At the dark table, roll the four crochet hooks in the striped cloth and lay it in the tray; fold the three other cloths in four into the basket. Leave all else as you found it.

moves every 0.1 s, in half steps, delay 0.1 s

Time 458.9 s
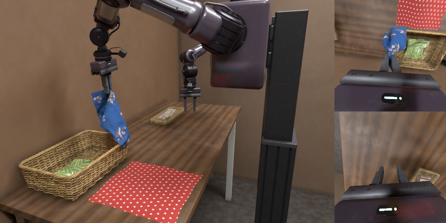C517 R530601570500600500400500501037e588501604 L443555490503600507462508408008e472471418

L560498524
L560496524497500501500e507484522
L560498524495500502500e511474526
L561498525e509480530
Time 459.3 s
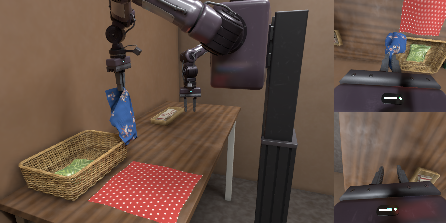C517 R530601570500600500400500501037e588501604 L456554495501600504462504408008e473468421

L560498524497500501500
L560498524497500501500
L560498524497502501500
L560500524496500500500
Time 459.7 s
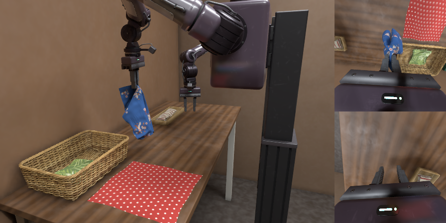C517 R530601570500600500400500501037e588501604 L469553501500600501461501408008e475465427

L560502524496500500500e515478540
L560504524497500501500e520474540
L559506521496500503500e514488539
L560506522e511498540
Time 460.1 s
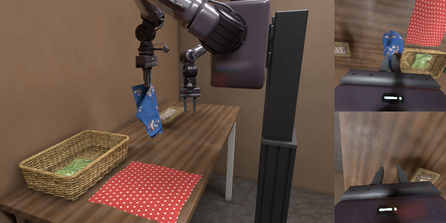C517 R531602570500600500400500501037e588501604 L482554507499600498461498408008e478461436

L560506524
L560506524497500501500
L558506523
L552506521497500501500
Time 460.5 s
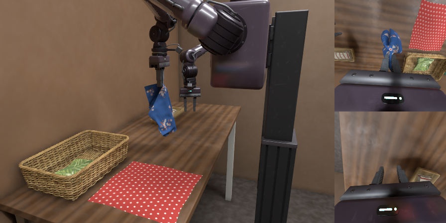C517 R531601570500600500400500501037e588501604 L496555513498600496461496408008e481461447

L540506514
L525504508
L512502504
hold
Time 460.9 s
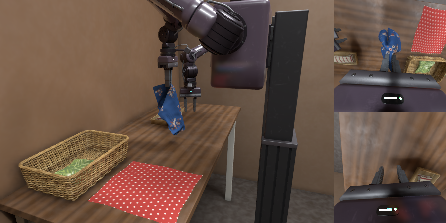C517 R531601570500600500400500501037e588501604 L502556516498600495461495408008e482462452

L502500496
hold
hold
hold
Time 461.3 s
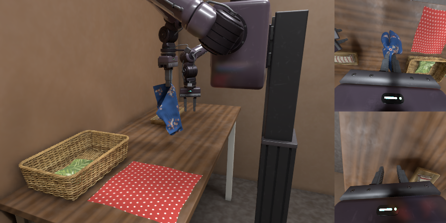C517 R531601570500600500400500501037e588501604 L502556516498600495461495408008e482462452

hold
hold
hold
hold
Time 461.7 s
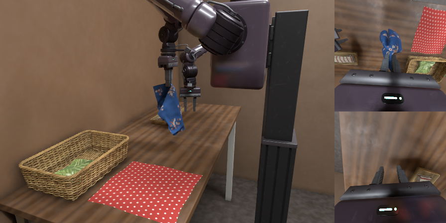C517 R531602570500600500400500501037e588501604 L502556516498600495461495408008e482462452

hold
hold
hold
hold
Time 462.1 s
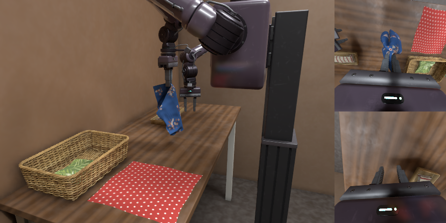C517 R531602570500600500400500501037e588501604 L502556516498600495461495408008e482462452

hold
hold
hold
hold
